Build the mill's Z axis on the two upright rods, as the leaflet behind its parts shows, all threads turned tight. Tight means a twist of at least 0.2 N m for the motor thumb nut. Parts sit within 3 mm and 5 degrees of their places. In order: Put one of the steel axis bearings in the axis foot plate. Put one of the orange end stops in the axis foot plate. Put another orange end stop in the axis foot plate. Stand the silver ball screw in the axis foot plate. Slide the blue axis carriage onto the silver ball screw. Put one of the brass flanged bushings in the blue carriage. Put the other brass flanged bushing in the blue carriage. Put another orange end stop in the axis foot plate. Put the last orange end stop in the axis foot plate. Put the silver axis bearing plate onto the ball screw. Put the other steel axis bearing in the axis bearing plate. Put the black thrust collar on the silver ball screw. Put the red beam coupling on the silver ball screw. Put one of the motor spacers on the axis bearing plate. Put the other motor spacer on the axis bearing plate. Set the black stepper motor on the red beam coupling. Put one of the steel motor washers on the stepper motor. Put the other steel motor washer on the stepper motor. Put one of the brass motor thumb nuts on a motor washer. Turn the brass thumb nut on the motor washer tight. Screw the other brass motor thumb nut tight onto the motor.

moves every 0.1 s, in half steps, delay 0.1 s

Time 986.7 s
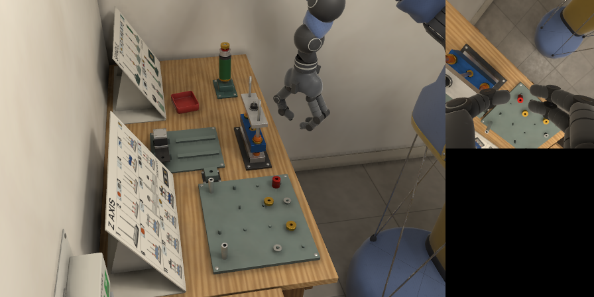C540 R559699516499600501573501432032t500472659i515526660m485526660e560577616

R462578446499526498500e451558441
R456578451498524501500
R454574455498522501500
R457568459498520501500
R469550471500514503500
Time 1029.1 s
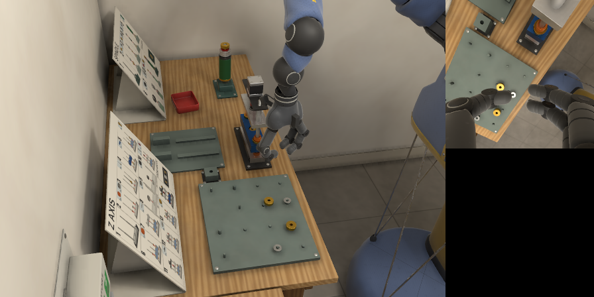C540 R546711494500600501577500564026t500475659i515523660m485524660e555577592

R523574433498480501500e468546427
R519566441498480501500e476540431
R515548456500486500500
R513530473500492500500
R506512488498496501500
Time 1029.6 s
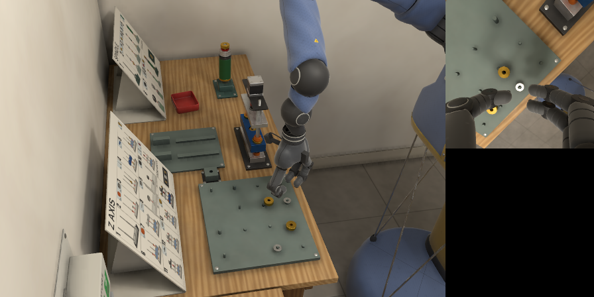C540 R551727481500600501567499575027t500475659i515524660m485524660e549586575

hold
hold
hold
hold
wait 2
R502498499
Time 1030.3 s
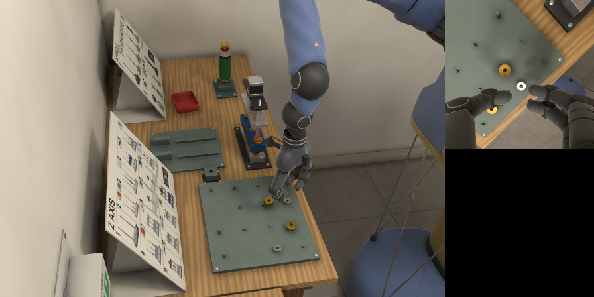C540 R551727481500600500566500575027t500475659i515524660m485524660e549586575

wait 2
R502514499
R502530499
R501542502
R501544502
R503534500
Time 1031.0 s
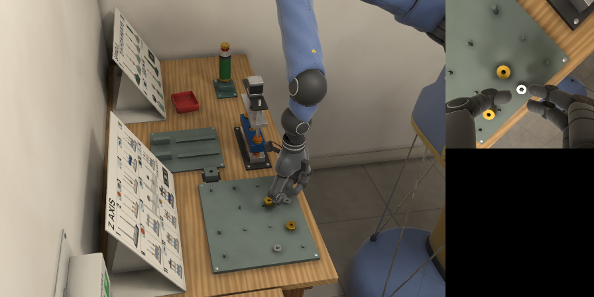C540 R550734481500600500566500575027t500475659i515524660m485524660e546592574

R504522499
hold
hold
hold
R502498499t500505500i500495500m500495500
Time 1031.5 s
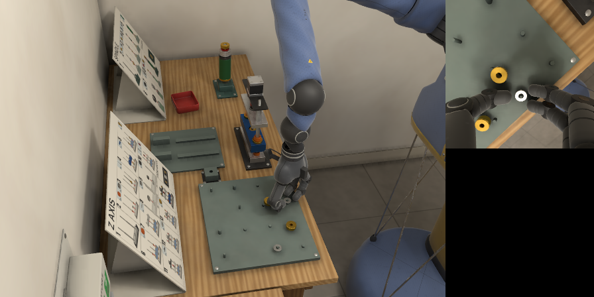C540 R551738481500600500566500575027t500475659i515524660m485524660e546595573

hold
Rt500505500m500495500
Rt500503500i500495500m500495500
Rt500503500i500495500m500495500
Rt500503500i500495500m500495500
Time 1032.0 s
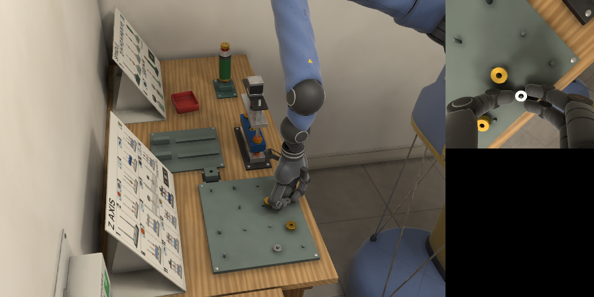C540 R551739481500600500566500575013t500481659i515517660m485516660e545595573

Rt500504500i500495500m500495500
Rt500504500i500495500m500495500
Rt500499499i500495500m500495499
Ri500495500m500494499
Ri500495500m500495500
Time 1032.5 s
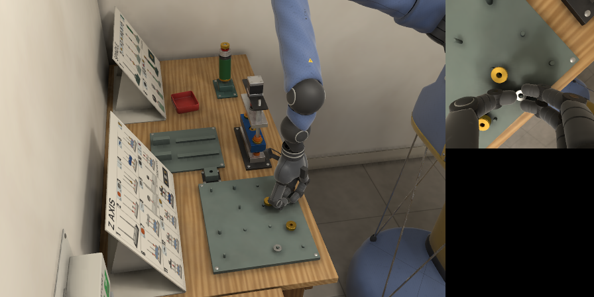C540 R551738481500600500566500575006t500482658i515510660m485510660e546594573

Rt500503499i500500499m500499499
Rt500505499i500499499m500499499
hold
Rt500505499m500497499
hold
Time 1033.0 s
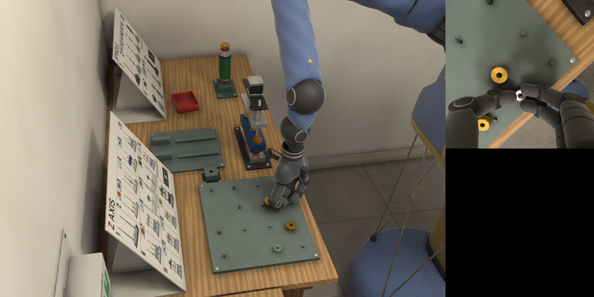C540 R551738481500600500566500575005t500484659i515511660m485511660e546594573

hold
R503486500e504490502
R501470504e507480510
R495450516500504500500e511472529
R489436533500510500500e517464550
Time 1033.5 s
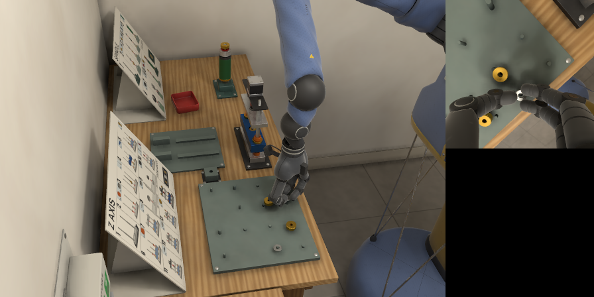C540 R550733483500600500567500574004t500484659i515511661m485511661e547590576

R485422551500516500500e524454569
R485414561500518500500
R483412565502520499500
R481412564502520499500
R481412564502518499500e538456579
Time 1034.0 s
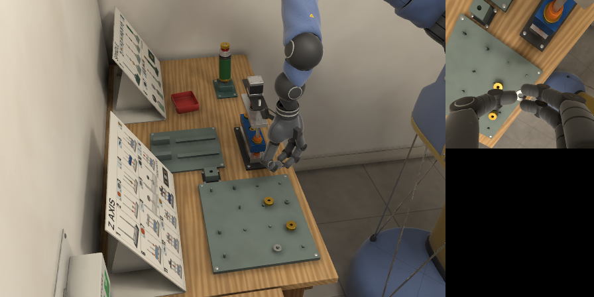C540 R545711498500600500578501562004t500484659i515511661m485511661e555578597

R482412566502518499500e542456576
R482412566502520499500e544460572
R479412566502520499500e545466571
R479412566502520499500e546468565
R481412564503520500500e547468563
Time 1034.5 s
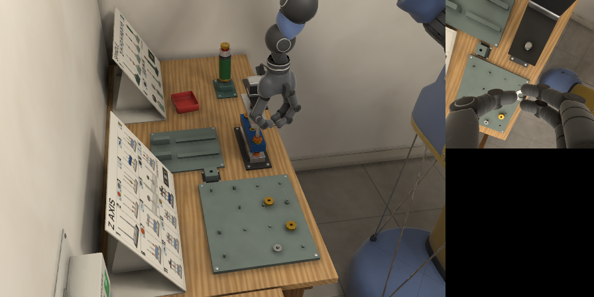C540 R539688516500600499588500548004t500484659i515511661m485511661e567567617

R481414564503518500500e546470558
R480416567503518500500e547474557
R479426576502522499500e546480558
R476438582502524499500
R474466589503524500500
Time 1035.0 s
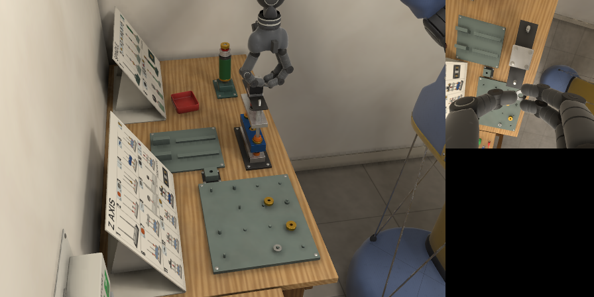C540 R533668536500600499595500530004t500484659i515511661m485511661e580561634

R472496593503524500500
R474526589503522500500e515532561
R477540577501520502500e511534552
R485538554503514500500e505528536
R492524533503508500500
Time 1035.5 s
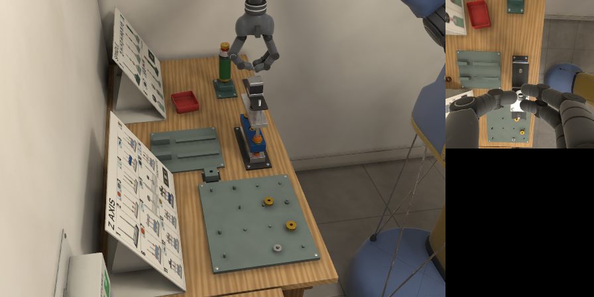C540 R526674558500600500599500512004t500484659i515511661m485511661e584568649

R497510512501504502500
R501502502
hold
hold
R503510508
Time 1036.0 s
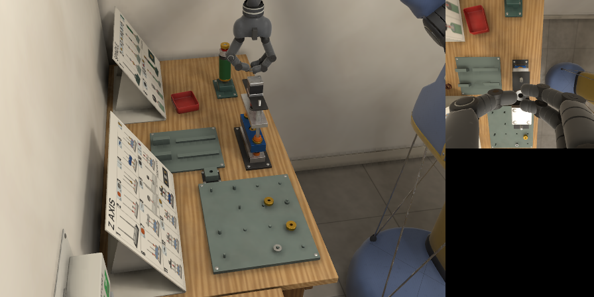C540 R526676559500600500600500510004t500484659i515511661m485511661e585569650

R503524518500500497500
R503532520
R502534516
R503530508
R503526500e494514505
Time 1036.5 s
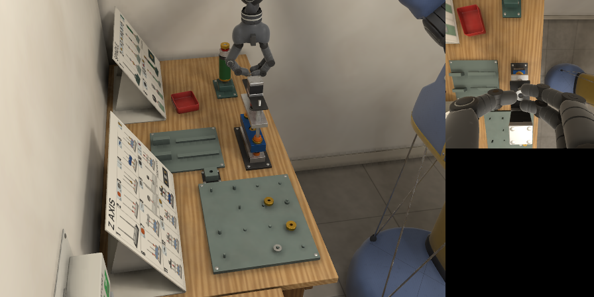C540 R525684564501600500600499510004t500484659i515511661m485511661e583574653

R503520498e494510502
R503516498500500503500t500503498m500497498e495510504
R502508499t500501499i500500499m500500499e496510505
Rt500497499i500506499m500505499
Rt500494500i500509499m500509499
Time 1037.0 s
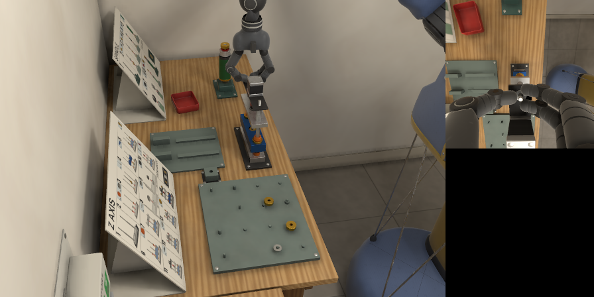C540 R525688564500600500600500510006t500484658i515512660m485512660e582575654

Rt500493501i500509500m500509500
Rt500496500
hold
hold
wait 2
R503480498
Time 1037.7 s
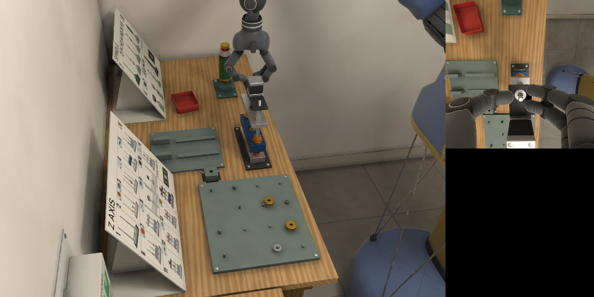C540 R525688564500600500600500510021t500478658i515521660m485521660e582575654

R503460498
R502432499
R502410496t500497500i500503500m500503500e523462491
R504400479e521452477
R506410458e515442456
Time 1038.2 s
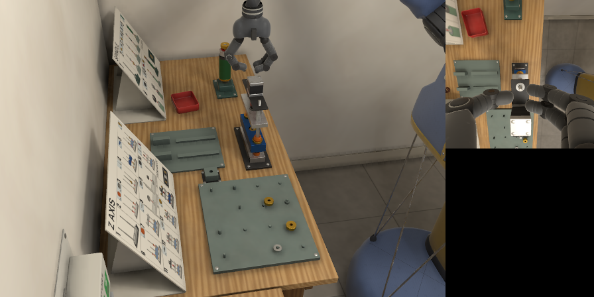C540 R526673563500600499600500510023t500477658i515522660m485522660e588567652

R509454428e493456440
R512500406e467480432
R512536399e447504432
R511548397500500500500e443514433
R514554398e442520431
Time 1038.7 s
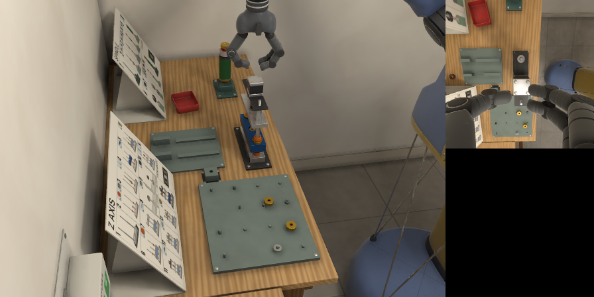C540 R528669542500600501600500510026t500475658i515524660m485524660e580561634

R515554396e442522429
R515554396498502501500e445524426
R514554398e447528422
R514556398e449530421
R512556399e449534418
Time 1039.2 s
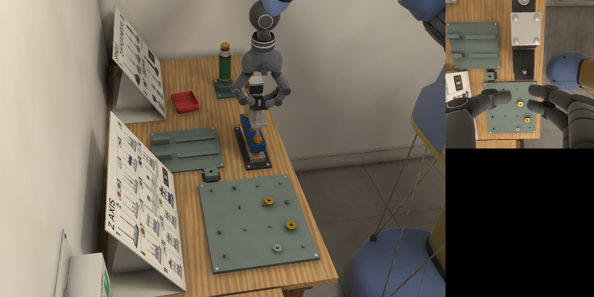C540 R531684516500600501600500509026t500475658i515524660m485524660e566565611

R514554398e454534415
R512554399e458536414
R514554398e460538410
R514554398e464540407
R514554398e467542405
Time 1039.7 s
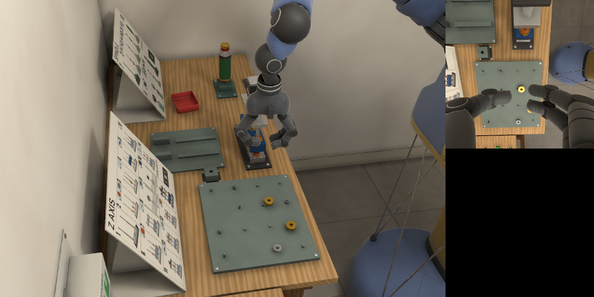C540 R534699489500600501600500509026t500475658i515524660m485524660e556574586

R512554399e472544406
R512554399e477546405
R512554399e480550403
R512554399498502501500e483550403
R513554400e488550404
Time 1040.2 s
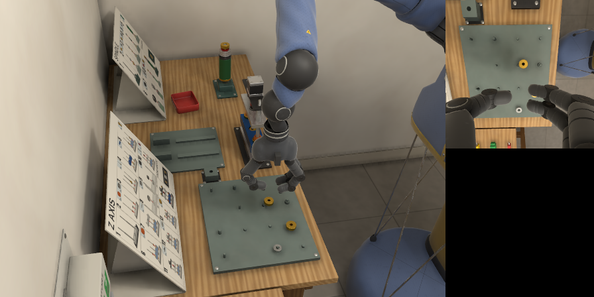C540 R537714462500600501600500509026t500475658i515524660m485524660e551585559

R513552403e494550405
R512548409e499548411
R509536431
R505522456
R503508480
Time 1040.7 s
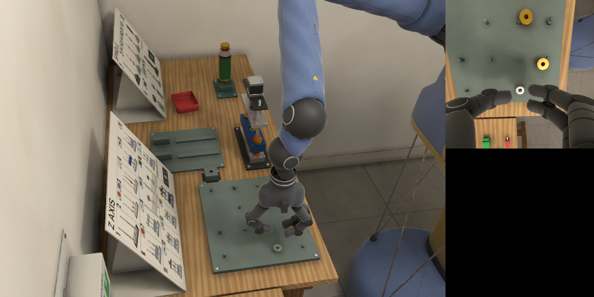C540 R540727440500600501600500508026t500475658i515524660m485524660e551594539

hold
hold
R503498500
hold
hold
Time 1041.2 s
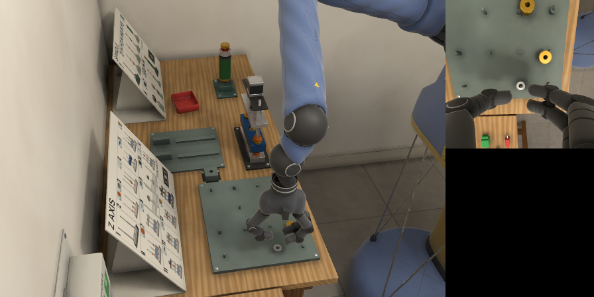C540 R540727438500600500600500508026t500475658i515524660m485524660e551595538

R502512499
R503528500
R501542502
R501546502
R503536500
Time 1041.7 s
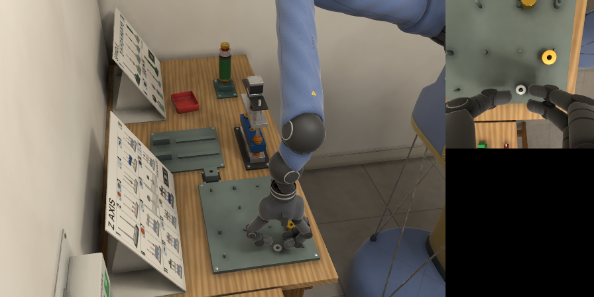C540 R540735439500600500600500508026t500475658i515524660m485524660e549600537

R504522499
R504508499
hold
R502498499
Rt500505500i500496500m500495500
Rt500506500i500495500
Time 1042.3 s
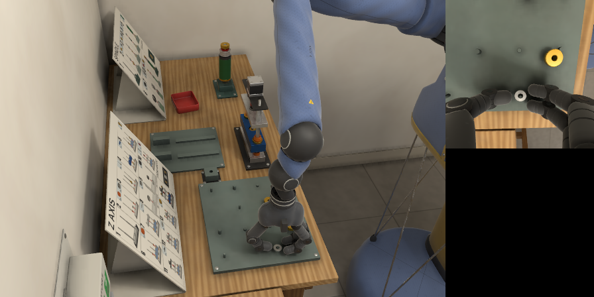C540 R540739439500600500600500508026t500475658i515524660m485524660e548603537

Ri500495500m500495500
Rt500503500i500495500m500495500
Rt500502500i500495500m500495500
Rt500502500i500495500m500495500
Rt500503500i500495500m500495500
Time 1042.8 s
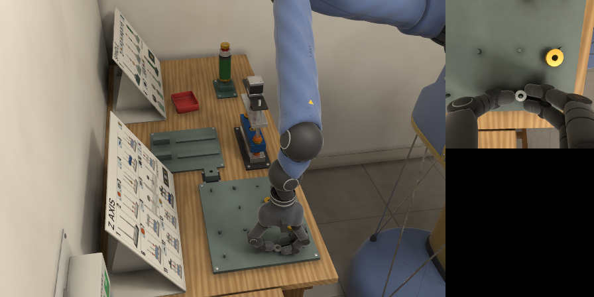C540 R540739439500600500600500508012t500481658i515516660m485516660e548603537

Rt500504500i500495500m500495500
Rt500499500i500499500m500495500
Ri500501500m500494500
Rt500501499i500499499m500499499
Rt500504499i500497499m500499499
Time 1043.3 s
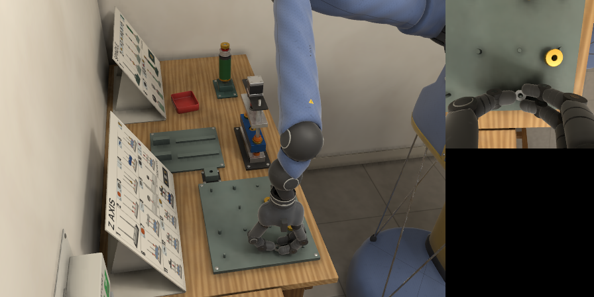C540 R540738439500600500600500508007t500482658i515513660m485509661e548602537

hold
Rm500499499
Rt500503499i500497499m500498499
hold
hold
R503486500
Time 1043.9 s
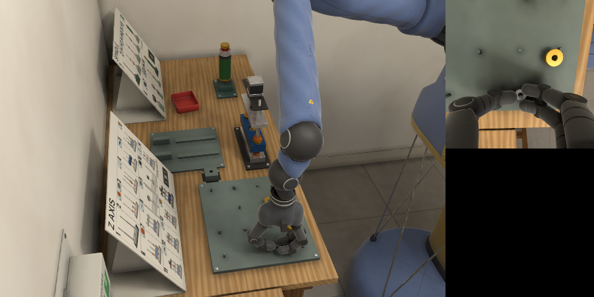C540 R540738439500600500600500508005t500484658i515512660m485510660e548602537

R502470506
R498452524e505466524
R497444547
R494436569
R494434582
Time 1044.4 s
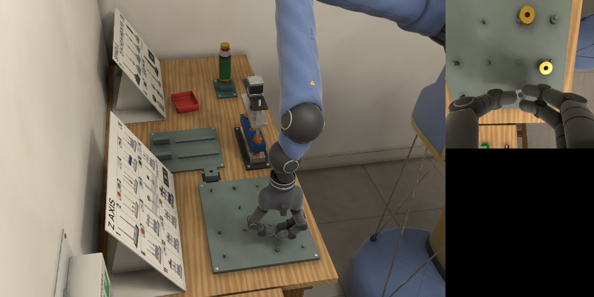C540 R539727448499600500600501508005t500484658i515512660m485510660e549593548

R493430588
R496430588502498499500e512450586
R494430586e516448585
R494430586e519452586
R493430588e521458589
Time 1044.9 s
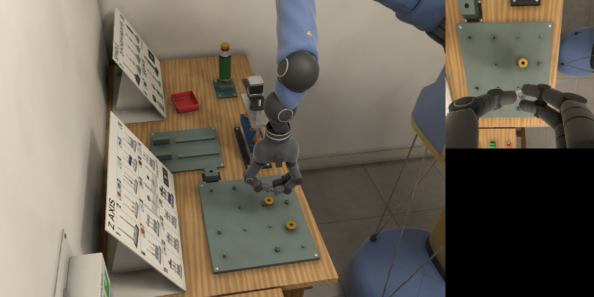C540 R537709472499600499600501509005t500484658i515512660m485510660e552579572

R493432588e524460587
R493432588e527462587
R493432588e530464585
R492436590e534468587
R494440592e534472587
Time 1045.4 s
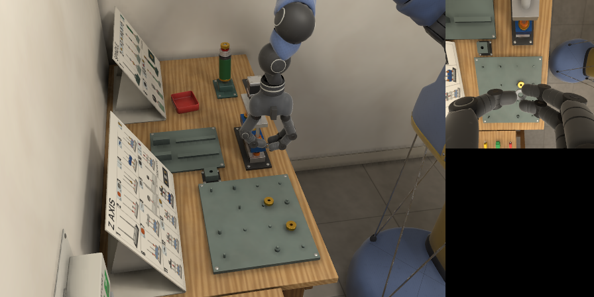C540 R534692496499600499600501509005t500484658i515512660m485510660e560569597

R492446596502498499500e536478588
R493452598e538482589
R493462598e538488584
R494468589e536492575
R497478567
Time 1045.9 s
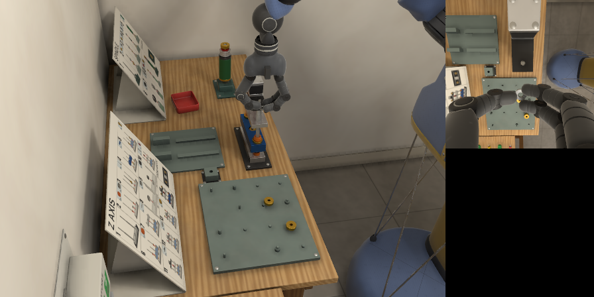C540 R532680521500600499600500510005t500484658i515512660m485510660e571564621

R498486541
R499492518
hold
hold
hold
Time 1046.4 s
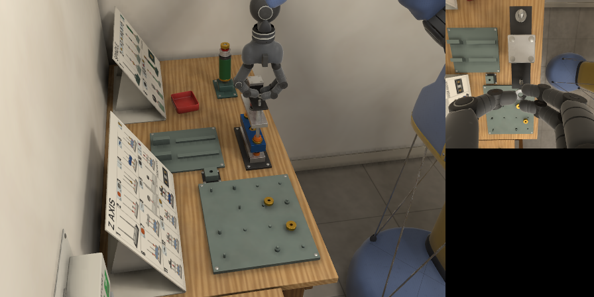C540 R531679527500600500600500510005t500484658i515512660m485510660e573564625

R502504506503500500500
R502512513504500502500
R502520516
R502522513
R503524508
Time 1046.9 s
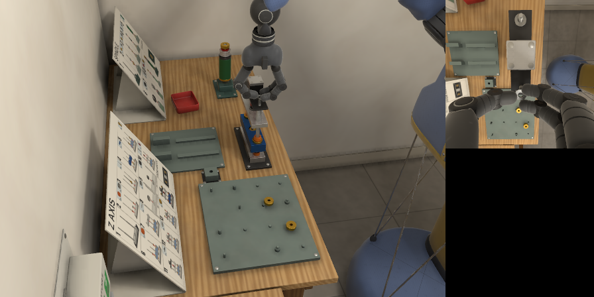C540 R531683531499600502600501510005t500484658i515512660m485510660e572565627

R503522500
R503520498
R503518498497500500500m500499500e494514509
R502510499t500501500i500499500m500499500
Rt500499500i500501500m500501500
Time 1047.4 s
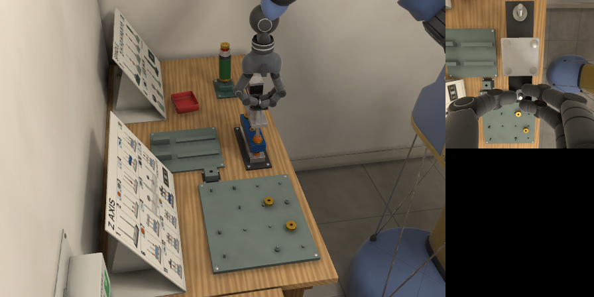C540 R531688531500600500600500510005t500484659i515512660m485510660e571568628

Rt500497500i500502500m500502500
Rt500496500i500504500m500504500
Rt500495500i500505500m500505500
Rt500496500i500507500m500509500
hold
